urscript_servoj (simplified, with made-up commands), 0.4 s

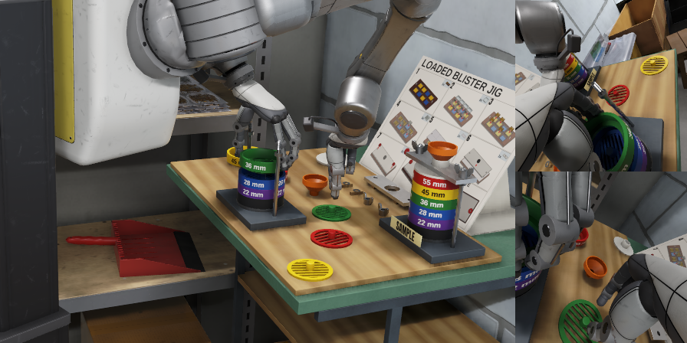R joints 99 32 -125 90 -133 13 -102, 623 -41 70, 0 0 -100, 73 68 0, 14, tips 15 30 134, 17 72 135, 7 47 80, -11 44 71. L joints 40 45 -53 127 57 -66 6, 511 60 131, 0 0 -100, -32 95 0, 88, tips 10 -1 134, 25 -105 137, 7 -105 136, -11 -102 131. Torso joints 821. Base. Camera -668 -1012 685, 69 63 -34, 69 -72 6
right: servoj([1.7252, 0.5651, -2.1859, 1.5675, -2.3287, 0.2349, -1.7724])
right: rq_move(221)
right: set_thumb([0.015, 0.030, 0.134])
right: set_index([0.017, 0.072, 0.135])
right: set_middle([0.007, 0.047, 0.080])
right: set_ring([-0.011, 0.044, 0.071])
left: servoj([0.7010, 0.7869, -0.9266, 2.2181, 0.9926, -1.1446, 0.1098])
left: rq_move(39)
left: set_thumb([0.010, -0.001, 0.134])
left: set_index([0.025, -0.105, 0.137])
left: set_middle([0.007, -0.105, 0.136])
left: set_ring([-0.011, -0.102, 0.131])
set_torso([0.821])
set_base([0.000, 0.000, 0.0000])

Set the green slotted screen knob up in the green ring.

right: servoj([1.7180, 0.5617, -2.1838, 1.5609, -2.3314, 0.2347, -1.7730])
right: rq_move(225)
right: set_thumb([0.015, 0.032, 0.134])
right: set_index([0.017, 0.071, 0.135])
right: set_middle([0.007, 0.047, 0.081])
right: set_ring([-0.011, 0.044, 0.072])
left: servoj([0.6956, 0.7862, -0.9290, 2.2140, 0.9861, -1.1397, 0.1050])
left: rq_move(76)
left: set_thumb([0.003, -0.024, 0.133])
left: set_index([0.025, -0.099, 0.138])
left: set_middle([0.007, -0.093, 0.136])
left: set_ring([-0.011, -0.099, 0.132])
set_base([0.000, 0.000, -0.0001])
